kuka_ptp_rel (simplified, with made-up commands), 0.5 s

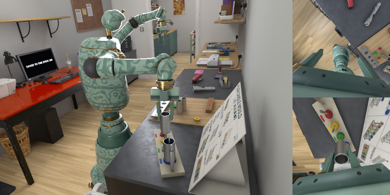R joints 81 116 -76 98 122 -110 -47, 213 -681 181, -9 -16 -98, 91 -41 -2, 39. L joints 135 24 -102 86 164 -120 101, 474 110 368, 0 0 -100, 0 -100 0, 110. Torso joints 313. Base. Camera -3 -1360 569, 19 90 -38, 97 -24 -8

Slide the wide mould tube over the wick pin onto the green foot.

R: PTP_REL {A1 2.84, A2 -1.49, A3 -12.53, A4 0.01, A5 -9.03, A6 13.02, A7 -3.85}
R: GRIP(29.1)
L: PTP_REL {A1 0.07, A2 0.05, A3 0.00, A4 0.02, A5 0.06, A6 -0.04, A7 0.01}
